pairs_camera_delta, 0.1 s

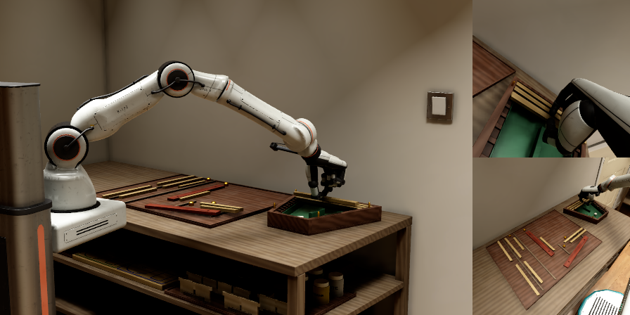R 288 133 2226, 11 95 30, 64 -30 70, 0, tips 24 51 154, 26 81 157, 9 63 89, -14 61 79, -31 59 72. Base. Camera 1414, 0 -98 -18

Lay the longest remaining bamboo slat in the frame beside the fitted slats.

position x=-1 y=+7 z=+2 rotation rx=+0.4 ry=-0.1 rz=+0.5 thumb thumb_x=+0 thumb_y=+5 thumb_z=-2 index index_x=+0 index_y=-4 index_z=-2 middle middle_x=+0 middle_y=+0 middle_z=+0 ring ring_x=+0 ring_y=+0 ring_z=+0 little little_x=+1 little_y=+0 little_z=+0
